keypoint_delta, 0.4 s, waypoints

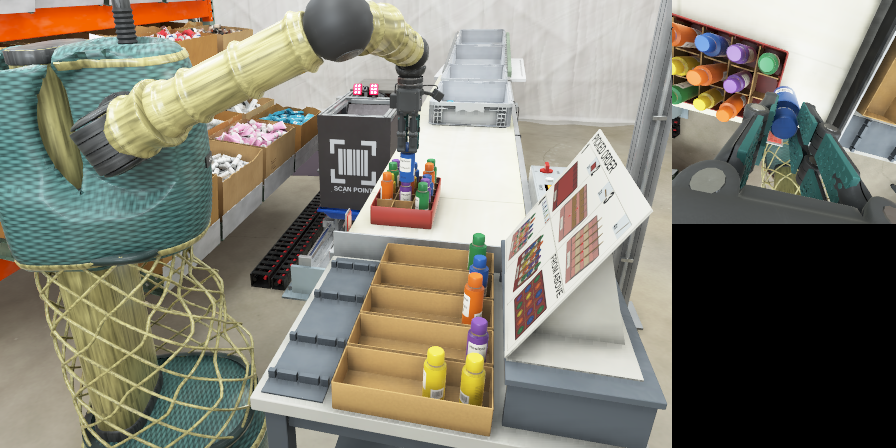R 181 383 1356, 0 100 0, -26 0 -96, 24. Base. Camera 631, -1 41 91, 100 2 0

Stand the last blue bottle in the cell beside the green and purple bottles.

R496540544493500478506500524 B500500500
